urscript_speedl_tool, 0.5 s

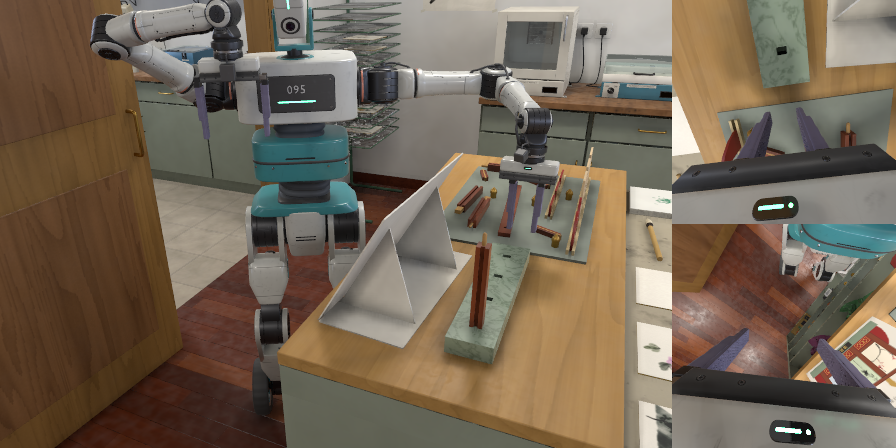R -240 334 1244, 0 100 0, 100 0 5, 128. L 444 592 1237, -3 100 -7, -90 0 44, 46. Base. Camera 663, -1 42 91, 100 3 0

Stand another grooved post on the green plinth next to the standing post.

speedl(in_tool([0.000, 0.000, 0.000, 0.00, 0.00, 0.00]), a=5) # right
rq_move(0) # right
speedl(in_tool([-0.205, 0.143, -0.008, 0.01, -0.69, 0.00]), a=5) # left
rq_move(163) # left
set_base([0.000, 0.000, 0.000])
